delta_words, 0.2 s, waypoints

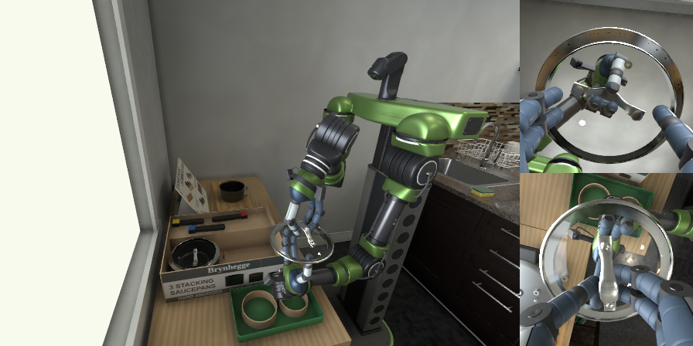R 114 352 474, 0 100 1, 83 0 56, 9, tips 0 -13 145, 12 14 147, -12 13 147. L 112 403 477, 0 -100 -1, 25 1 -97, 92, tips 0 57 148, 12 -52 147, -12 -52 147. Base. Camera 768, 1 40 92, 100 -3 0

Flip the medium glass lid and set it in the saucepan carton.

R right 0 close 9t500512494i500489496m500490496 L up 1 tipaway 0 open 34t500527490i500477495m500477495 B500500500
